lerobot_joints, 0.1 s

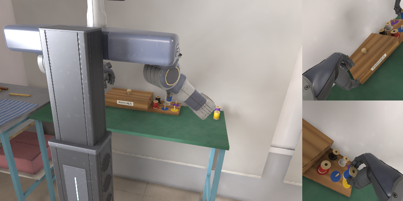R joints 37 53 -72 83 22 -64 41, 629 -165 106, 14 0 -99, 99 0 14, 26, tips 15 24 124, 24 66 125, 5 66 125, -11 43 56, -22 42 51. L joints 6 31 1 99 13 -89 -17, 562 213 163, 11 0 -99, -97 24 -10, 45, tips 15 -16 125, 20 -77 125, 4 -76 125, -12 -77 121, -27 -79 109. Torso joints 598. Base. Camera -645 -347 631, 89 21 -40, 24 -97 4
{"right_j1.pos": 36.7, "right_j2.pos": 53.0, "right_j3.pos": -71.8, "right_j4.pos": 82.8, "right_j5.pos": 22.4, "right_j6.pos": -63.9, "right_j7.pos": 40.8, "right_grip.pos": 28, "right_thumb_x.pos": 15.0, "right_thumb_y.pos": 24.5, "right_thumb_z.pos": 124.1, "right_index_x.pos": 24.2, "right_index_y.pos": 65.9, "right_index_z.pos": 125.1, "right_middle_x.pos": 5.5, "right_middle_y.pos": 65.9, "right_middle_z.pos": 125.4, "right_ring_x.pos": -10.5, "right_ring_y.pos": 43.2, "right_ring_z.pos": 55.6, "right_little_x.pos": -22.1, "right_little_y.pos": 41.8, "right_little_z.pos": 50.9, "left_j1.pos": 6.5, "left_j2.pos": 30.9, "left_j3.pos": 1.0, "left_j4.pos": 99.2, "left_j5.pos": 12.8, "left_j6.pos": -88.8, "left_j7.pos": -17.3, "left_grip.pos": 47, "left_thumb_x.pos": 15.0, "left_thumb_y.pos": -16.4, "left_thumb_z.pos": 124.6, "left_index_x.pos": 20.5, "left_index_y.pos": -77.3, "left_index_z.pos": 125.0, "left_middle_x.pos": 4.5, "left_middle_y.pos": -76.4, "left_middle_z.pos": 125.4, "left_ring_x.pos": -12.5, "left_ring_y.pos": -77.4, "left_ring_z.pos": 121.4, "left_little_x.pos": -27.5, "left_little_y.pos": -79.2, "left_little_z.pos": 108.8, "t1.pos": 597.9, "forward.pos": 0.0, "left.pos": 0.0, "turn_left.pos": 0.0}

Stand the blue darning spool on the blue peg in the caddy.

{"right_j1.pos": 34.2, "right_j2.pos": 52.9, "right_j3.pos": -71.9, "right_j4.pos": 81.6, "right_j5.pos": 21.3, "right_j6.pos": -63.4, "right_j7.pos": 42.0, "right_grip.pos": 12, "right_thumb_x.pos": 15.9, "right_thumb_y.pos": 35.9, "right_thumb_z.pos": 121.3, "right_index_x.pos": 23.2, "right_index_y.pos": 60.6, "right_index_z.pos": 123.6, "right_middle_x.pos": 5.5, "right_middle_y.pos": 60.2, "right_middle_z.pos": 123.5, "right_ring_x.pos": -10.8, "right_ring_y.pos": 43.5, "right_ring_z.pos": 55.5, "right_little_x.pos": -21.6, "right_little_y.pos": 41.8, "right_little_z.pos": 50.8, "left_j1.pos": 6.5, "left_j2.pos": 30.9, "left_j3.pos": 1.0, "left_j4.pos": 99.2, "left_j5.pos": 12.9, "left_j6.pos": -88.8, "left_j7.pos": -17.3, "left_grip.pos": 47, "left_thumb_x.pos": 15.2, "left_thumb_y.pos": -16.0, "left_thumb_z.pos": 124.8, "left_index_x.pos": 20.5, "left_index_y.pos": -77.7, "left_index_z.pos": 125.3, "left_middle_x.pos": 4.5, "left_middle_y.pos": -76.3, "left_middle_z.pos": 125.4, "left_ring_x.pos": -12.5, "left_ring_y.pos": -77.3, "left_ring_z.pos": 121.5, "left_little_x.pos": -27.6, "left_little_y.pos": -78.7, "left_little_z.pos": 108.9, "t1.pos": 597.6, "forward.pos": 0.0, "left.pos": 0.0, "turn_left.pos": 0.0}
